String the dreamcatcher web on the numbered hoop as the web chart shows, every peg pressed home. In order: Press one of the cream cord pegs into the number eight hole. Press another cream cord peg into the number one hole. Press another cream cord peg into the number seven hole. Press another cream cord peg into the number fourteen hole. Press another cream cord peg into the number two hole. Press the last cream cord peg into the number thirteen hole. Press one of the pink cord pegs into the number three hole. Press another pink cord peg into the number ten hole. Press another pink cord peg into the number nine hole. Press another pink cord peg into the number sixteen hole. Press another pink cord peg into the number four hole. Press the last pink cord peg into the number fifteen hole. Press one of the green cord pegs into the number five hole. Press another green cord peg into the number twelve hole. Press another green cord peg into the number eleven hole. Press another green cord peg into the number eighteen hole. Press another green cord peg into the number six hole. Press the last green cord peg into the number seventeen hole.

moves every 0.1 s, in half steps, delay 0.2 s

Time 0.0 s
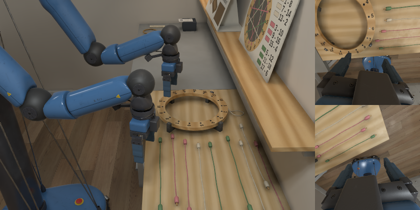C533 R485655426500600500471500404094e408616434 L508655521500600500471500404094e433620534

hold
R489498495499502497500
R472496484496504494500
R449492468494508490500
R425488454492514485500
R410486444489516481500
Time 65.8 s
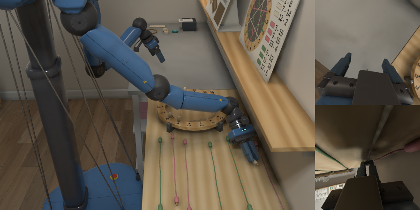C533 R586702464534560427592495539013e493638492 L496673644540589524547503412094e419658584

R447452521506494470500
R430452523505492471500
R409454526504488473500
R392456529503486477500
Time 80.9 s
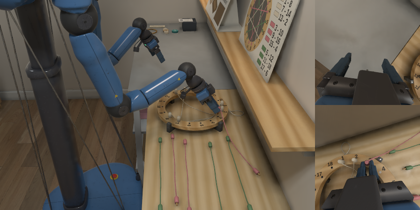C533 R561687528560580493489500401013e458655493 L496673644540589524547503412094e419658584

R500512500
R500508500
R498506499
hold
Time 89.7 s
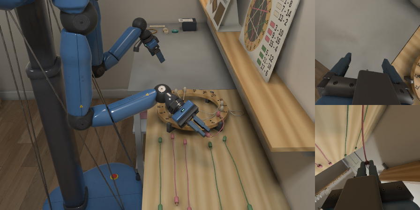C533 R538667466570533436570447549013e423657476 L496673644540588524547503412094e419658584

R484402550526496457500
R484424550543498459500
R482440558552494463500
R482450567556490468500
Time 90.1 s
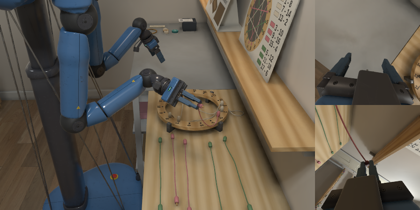C533 R532644477579516441549426545013e420656471 L496673644540589524547503412094e419658584

R481462573559488471500
R480470580561486477500
R479480588562482484500
R475488595561478490500
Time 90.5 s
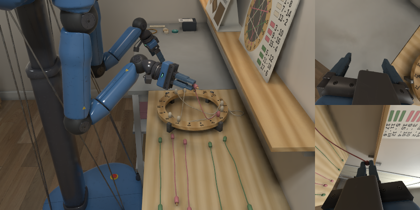C533 R528633489586516451528405517013e424657469 L496673644540589524547503412094e419658584

R470498601562476502500
R464510607558474513500
R460532607550476529500
R456554601540478545500
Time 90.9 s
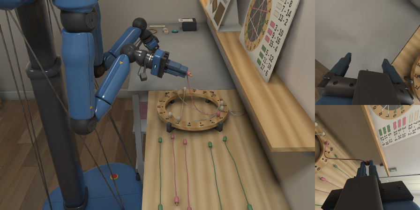C533 R523630508593524473518405475013e429657470 L496673644540589524547503412094e419658584

R455576585526484555500
R455594567515492563500
R459604555511500568500
R462606546512504566500
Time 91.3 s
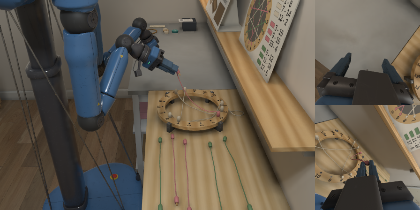C533 R514641532583556502549429449013e435658477 L496673644540589524547503412094e419658584

R464608540525502553500
R466610537541502538500
R468606533554506522500
R472594529557512511500
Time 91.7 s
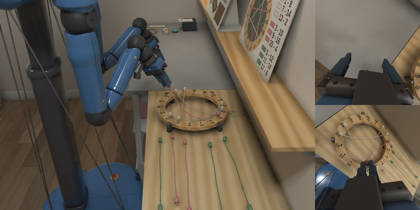C533 R505664543550586511573465441013e438658482 L496673645540589524547503412094e419658584

R480568517543512504500
R489542508524508501500
R496522504511504501500
R499510502
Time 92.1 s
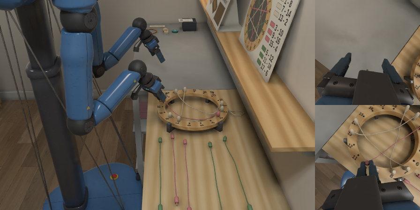C533 R500682549543583536571494430013e425657467 L496673644540588524547503412094e419658584

hold
hold
hold
hold
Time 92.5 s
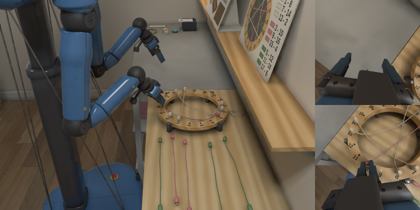C533 R499687550544580541569500428013e424656465 L496673645540589524547503412094e419658584

hold
R500504500
R498506499
R497508496
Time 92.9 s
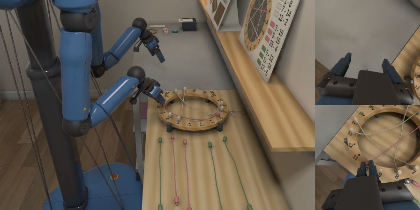C533 R499687550544580541569500428013e424656465 L496673644540589524547503412094e419658584

R499510497
R500512500
R500514500
R498516499
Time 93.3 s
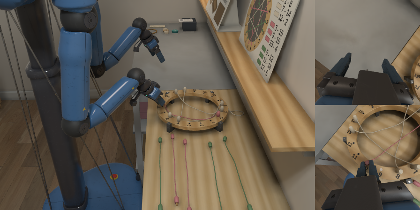C533 R499688549544580542569500428013e423656464 L496673644540589524547503412094e419658584

R498518499
R499520497
R499522497
R499518497
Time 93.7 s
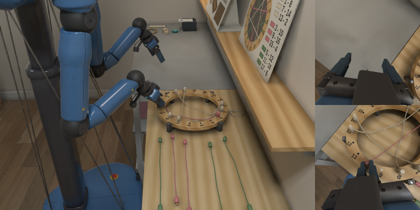C533 R499690549544579542569500428013e423655464 L496673644540588524547503412094e419658584

hold
R499508497
R499504497
R499502497
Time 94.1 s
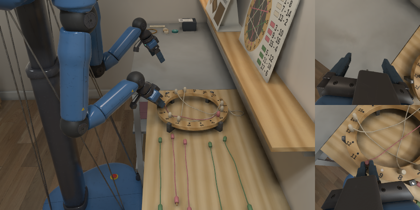C533 R499691550545579543569500428013e422655463 L496673644540588524547503412094e419658584

hold
hold
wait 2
R499502497499500502510
hold
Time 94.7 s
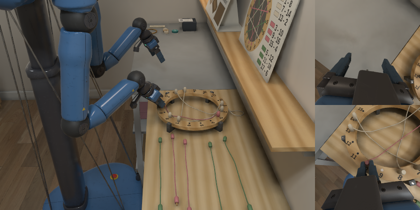C533 R499691550544579542569500428013e423656464 L496673644540589524547503412094e419658584

hold
hold
hold
hold
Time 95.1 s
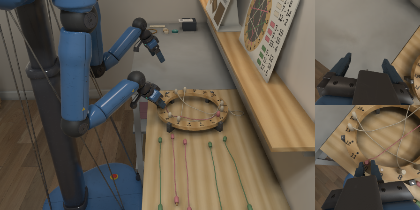C533 R499692549543580542569500428023e423656464 L496673644540589524547503412094e419658584

R496490496501500498505
R488472487504500497500
R482462478511510505500
R484462470521526521500
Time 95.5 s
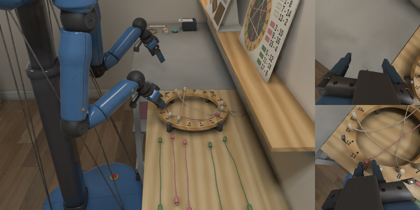C533 R498690548544579542569500428028e422655463 L496673644540589524547503412094e419658584

R494472463526540533500
R504486460525546539500
R512496459522548540500
R518498460521548539500
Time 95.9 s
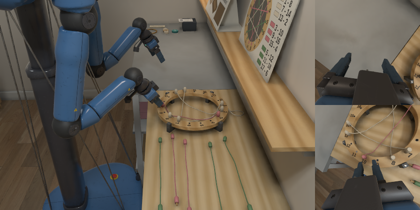C533 R496683541540580545549523416028e417654461 L496673644540588524547503412094e419658584

R518500460521548539500
R519502458521548539500
R519502458521550539500
R518502460521550539500
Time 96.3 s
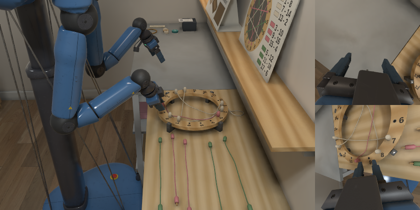C533 R499683532532583546506547412028e413654467 L496673644540589524547503412094e419658584

R518500460522548540500
R518500460523546538500
R518502460523546538500
R520504461524546541500
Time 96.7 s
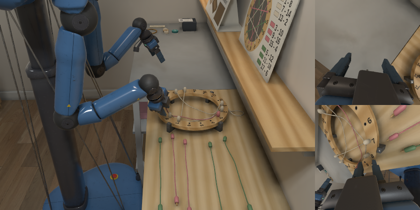C533 R503683523525583551459556428028e413655474 L496673644540589524547503412094e419658584

R521504459526544542500
R518508460526542542500
R517512462527540545500
R518516464528536547500
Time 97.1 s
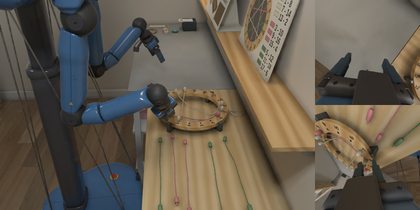C533 R507684514518578560423549459028e418656481 L496673644540589524547503412094e419658584

R513522470529532550500
R509528478530526553500
R505530485524518546500
R501526494516510535500
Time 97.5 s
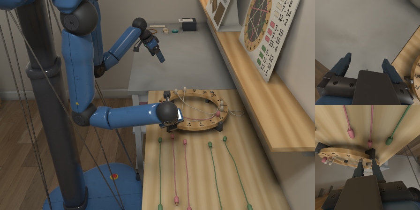C533 R510688507509568573403522491028e427658483 L496673644540589524547503412094e419658584

R498518499508504520500
R498508499503502508500
R500502500
hold
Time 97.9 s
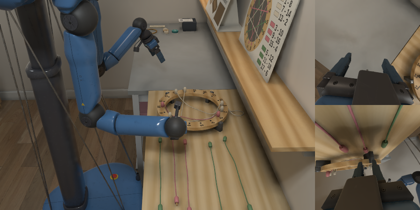C533 R510693505500560580400501499028e434658482 L496673644540589524547503412094e419658584

hold
hold
R497520501
R497540501
R497542501
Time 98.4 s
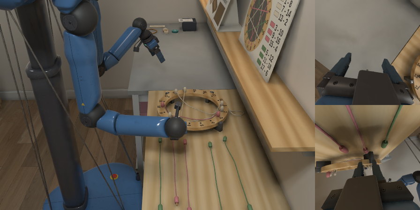C533 R510694505500560580400500500028e434658482 L496673644540589524547503412094e419658584

R500534500
R500522500498502499500
R500512500498502499472
hold
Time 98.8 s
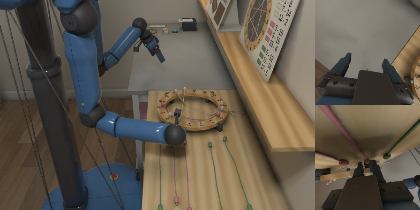C533 R510702506500560580400500500028e434658482 L496673644540589524547503412094e419658584

hold
R501500498
hold
hold
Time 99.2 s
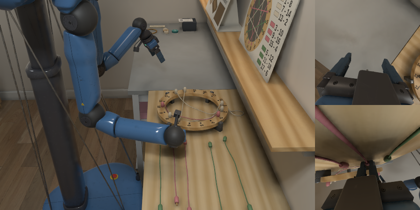C533 R510703506500560580400500500013e434658482 L496673644540589524547503412094e419658584

R500496500501498498500
R496482496498494495500
R494466490495488488500
R490458488493474474500
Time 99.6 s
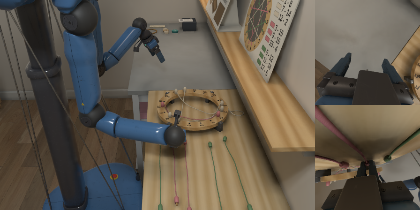C533 R510702505500560580400501499013e434658482 L496673644540589524547503412094e419658584

R490456488488460461500
R490458493487454455500
R491458500487452455500
R491460509487454455500
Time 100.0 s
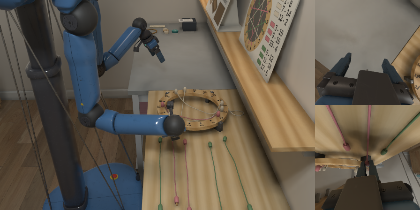C533 R508694503498566575404519481013e433658482 L496673644540589524547503412094e419658584

R491462518487454453500
R491468527487454453500
R492476534485454454500
R492482538485454454500
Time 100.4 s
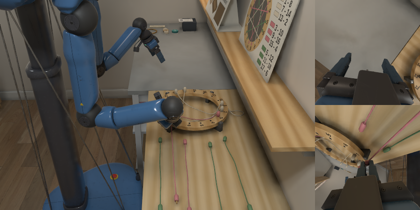C533 R506685506498576565433547443013e432658482 L496673644540589524547503412094e419658584

R493488541487454455500
R492492543487454455500
R492496543487454453500
R492498543487454453500
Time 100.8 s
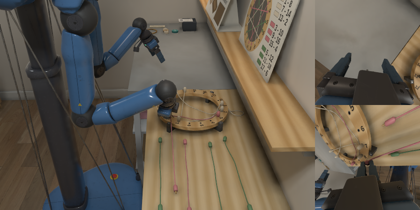C533 R505682513503583556470554422013e427658481 L496673644540589524547503412094e419658584

R491498545487456453500
R491498545487456453500
R494498544487454453500
R493498546487454455500
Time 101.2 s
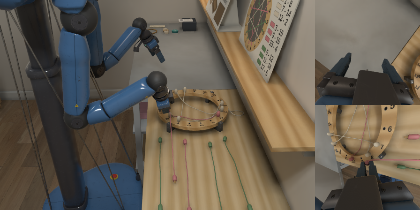C533 R503681524516586549523545414013e421657477 L496673644540589524547503412094e419658584

R493500546487454455500
R494510539487454453500
R496520531488456456500
R497522519491468469500
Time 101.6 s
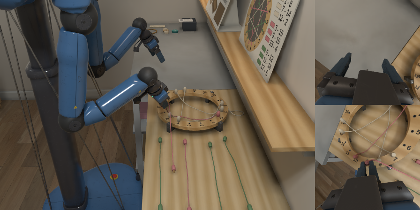C533 R502681534528584547564520426013e418656472 L496673644540589524547503412094e419658584

R499520506494482481500
R500516500498492490500
hold
R500502500500500500500
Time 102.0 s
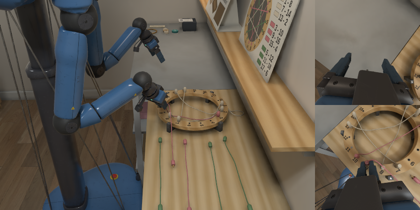C533 R501686537535580548581500441013e415655467 L496673644540589524547503412094e419658584

hold
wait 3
R500506500
R500512500
R498512499
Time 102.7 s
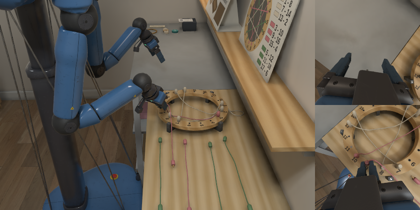C533 R501687537536580549581500441013e414654467 L496673644540589524547503412094e419658584

R498512499
R498512499
R498514499
R498516499
